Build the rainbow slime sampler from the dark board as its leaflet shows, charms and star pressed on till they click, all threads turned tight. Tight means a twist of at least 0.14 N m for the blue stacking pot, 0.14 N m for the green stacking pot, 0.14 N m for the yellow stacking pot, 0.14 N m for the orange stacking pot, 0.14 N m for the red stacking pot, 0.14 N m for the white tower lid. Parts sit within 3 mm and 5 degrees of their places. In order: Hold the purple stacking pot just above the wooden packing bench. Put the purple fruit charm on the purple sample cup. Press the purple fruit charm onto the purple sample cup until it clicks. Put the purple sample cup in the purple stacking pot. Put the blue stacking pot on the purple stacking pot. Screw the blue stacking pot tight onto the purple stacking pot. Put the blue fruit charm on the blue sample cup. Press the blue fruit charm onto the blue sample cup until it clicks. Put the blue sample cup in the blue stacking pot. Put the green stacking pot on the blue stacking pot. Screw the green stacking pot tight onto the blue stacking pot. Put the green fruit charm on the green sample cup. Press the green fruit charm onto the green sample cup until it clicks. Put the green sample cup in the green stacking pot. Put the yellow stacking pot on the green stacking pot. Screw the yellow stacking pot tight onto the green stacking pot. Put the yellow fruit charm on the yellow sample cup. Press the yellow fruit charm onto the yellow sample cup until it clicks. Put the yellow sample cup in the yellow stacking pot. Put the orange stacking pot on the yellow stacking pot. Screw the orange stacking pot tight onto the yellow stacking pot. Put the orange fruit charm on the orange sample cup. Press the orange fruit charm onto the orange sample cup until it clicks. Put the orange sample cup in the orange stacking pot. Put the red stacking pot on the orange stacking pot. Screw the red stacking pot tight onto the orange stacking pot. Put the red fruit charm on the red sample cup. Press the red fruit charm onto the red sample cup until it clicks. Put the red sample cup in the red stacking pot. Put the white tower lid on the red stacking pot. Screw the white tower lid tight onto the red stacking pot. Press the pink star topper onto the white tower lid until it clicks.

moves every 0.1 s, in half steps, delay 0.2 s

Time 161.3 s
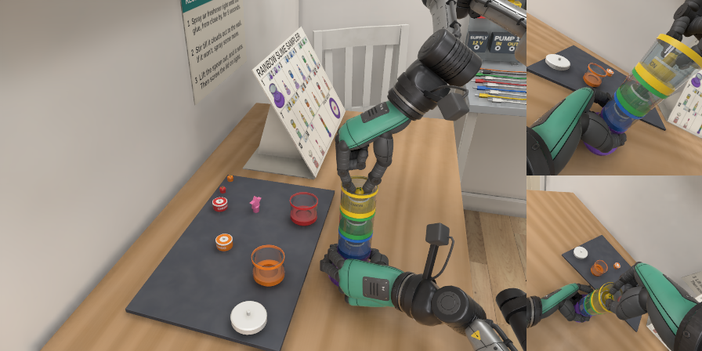C532 R534594385500600500400500507002t515534624i516558625m507544567r490541559l478541553e590534463 L534632387498538593600500502039t515484624i524432625m506427625r490456555l478458551e588616265

Rt500499500i500501500
Rt500499500i500501500
Rt500498500i500502500
Rt500497500i500503500
hold
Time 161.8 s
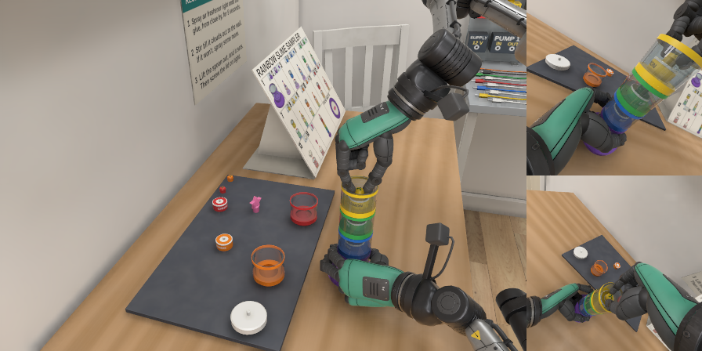C532 R534594385500600500400500507003t516533624i516559625m507544567r490541559l478541553e590534463 L534632387498538593600500502039t515484624i524432625m506427625r490456555l478458551e588616265

Ri500504500
Rt499496500i499505500
hold
R501496498i499505501
R500480500t499495501i499506502
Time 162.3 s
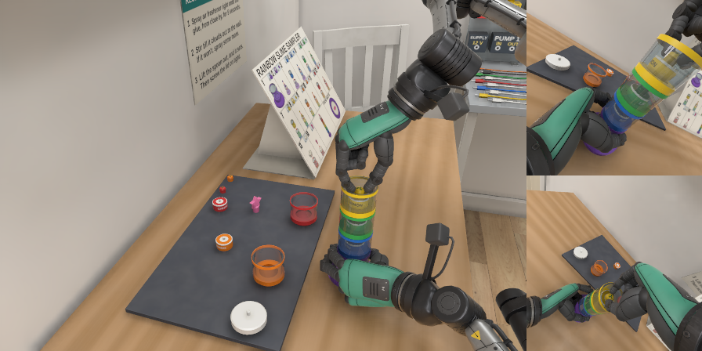C532 R534594385500600500400500507004t516533623i516559624m507544567r490541559l478541553e590534463 L534632387498538593600500502039t515484624i524432625m506427625r490456555l478458551e588616265

R500460500t500499501i499502501m499499507r500499506l501498506e509480496
R502450501t500505500i500496499m500499505r500499504l501498504
R503454499t500501501i499500500m500500506r500499505l500499504
R500472500t500499500i500502500m500500502r500500502l500500502
Rm500500502r500500502
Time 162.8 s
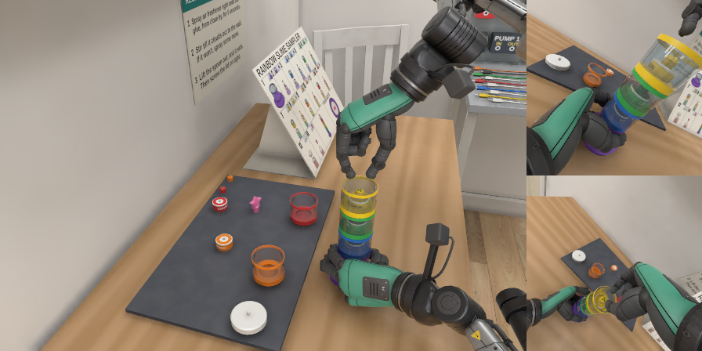C532 R534587385500600500400500507006t515532624i516562625m506543571r490540564l479539558e591531463 L534632387498538593600500502039t515484624i524432625m506427625r490456555l478458551e588615265

hold
Rt500499500
R498500499500498500500t500496500i499504500
R479502498500490500500t500490500i499509500
R453506497500478500500t500486500i499514500
R422512495500462500500t500483500i500516500
